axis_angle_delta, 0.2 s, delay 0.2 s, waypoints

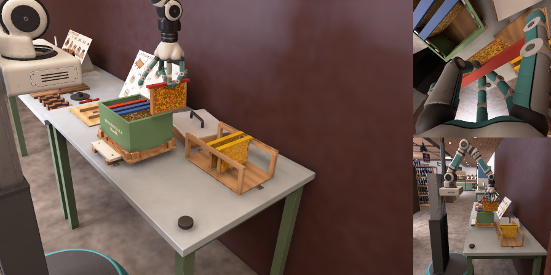R 495 -72 333, 0 -1 -100, 0 -100 1, 19, tips 0 -19 147, 101 -33 138, 10 14 146, -10 13 147, -102 -33 138. Base. Camera -189 -1037 718, 60 65 -46, 75 -65 6

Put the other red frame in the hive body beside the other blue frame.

position: -4.0 8.6 -1.2; rotation: 0.73 0.03 0.68 0.8; gripper: 0.5; thumb: 0.0 0.5 -0.2; index: 0.0 0.0 0.0; middle: 0.1 -0.3 -0.1; ring: 0.0 -0.4 -0.1; little: -0.1 0.0 0.0
base: 0.0 0.1 0.0
